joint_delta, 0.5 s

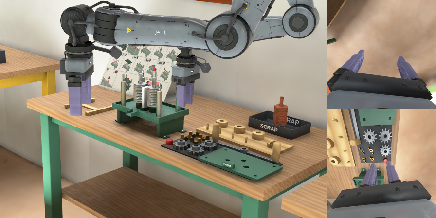R joints -19 -4 17 101 -10 -81 23, 296 -327 164, 0 0 -100, 52 85 0, 30. L joints 20 -4 -12 76 3 -96 10, 536 139 281, 0 0 -100, 0 100 0, 94. Torso joints 744. Camera 230 1414 673, 8 -95 -29, -100 -9 2

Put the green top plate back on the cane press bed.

R373548275487664634614500 L500500500501500500500500
